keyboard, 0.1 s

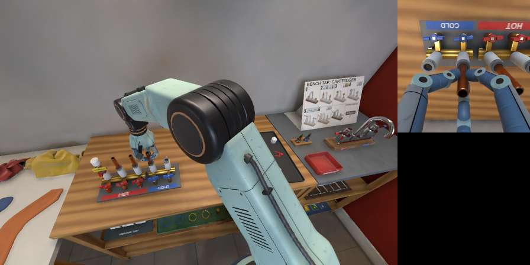R -214 538 391, 0 100 -4, -95 1 32, 7, tips 0 -14 146, 10 6 146, -9 5 145. Base. Head -11 45. Camera 1561, 0 71 71, 100 0 0

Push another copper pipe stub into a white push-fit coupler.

> f3 z13 middle -1 0 1
